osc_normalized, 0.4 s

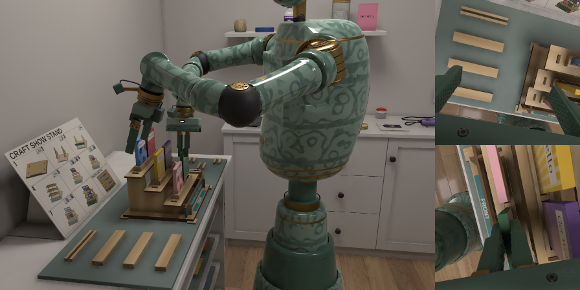R 407 -39 181, 8 27 -96, 96 -27 0, 10. L 531 186 299, 32 -9 -94, -26 -97 0, 108. Base. Camera 418 1273 636, -9 -95 -31, -99 10 -2

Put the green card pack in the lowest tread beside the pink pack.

[0.002, -0.008, -0.058, 0.000, 0.000, 0.000, 1.00, 0.000, 0.000, 0.000, 0.000, 0.000, 0.000, -0.96, 0.000, 0.000, 0.000]
